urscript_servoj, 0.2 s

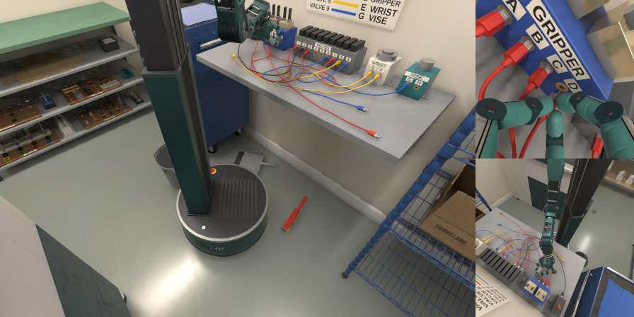R joints -69 4 90 19 -55 72, 282 448 936, 62 47 -63, 77 -51 38, 5, tips 0 -10 148, 9 5 152, -10 6 150. Torso joints 827. Base. Camera 162 -794 1391, -5 69 -72, 100 4 -3
servoj([-1.2118, 0.0779, 1.5716, 0.3244, -0.9636, 1.2536])
rq_move(246)
set_thumb([0.000, -0.010, 0.148])
set_index([0.009, 0.005, 0.152])
set_middle([-0.010, 0.006, 0.150])
set_torso([0.827])
set_base([0.000, 0.000, 0.0000])

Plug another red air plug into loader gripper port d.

servoj([-1.2042, 0.1075, 1.5377, 0.3227, -0.9634, 1.2548])
rq_move(236)
set_thumb([0.000, 0.009, 0.135])
set_index([0.010, 0.005, 0.153])
set_middle([0.019, -0.011, 0.124])
set_base([0.000, 0.000, -0.0003])
